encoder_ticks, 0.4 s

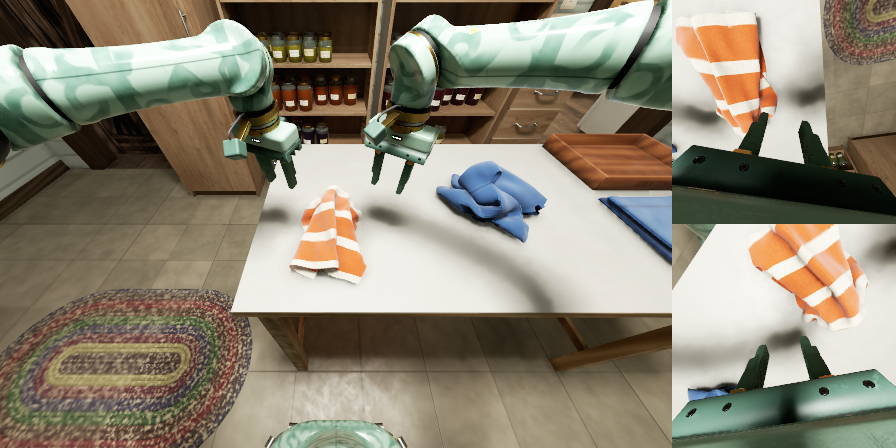R joints 127 22 -112 83 -93 94 -123, 568 -106 139, -1 5 -100, 51 86 4, 44. L joints 117 28 -97 88 130 -100 64, 581 116 139, 10 -7 -99, 44 90 -2, 43. Torso joints 220. Base. Head 0 49. Camera 198 0 430, 66 0 -75, 0 -100 0
3488,2302,771,2994,991,3116,644,44,3377,2368,946,3045,3525,906,2774,43,220,0,0,2048,2050,2601

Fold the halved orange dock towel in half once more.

3453,2295,786,2956,1011,3111,815,47,3324,2360,994,3017,3489,912,2594,46,220,0,0,2048,2050,2601
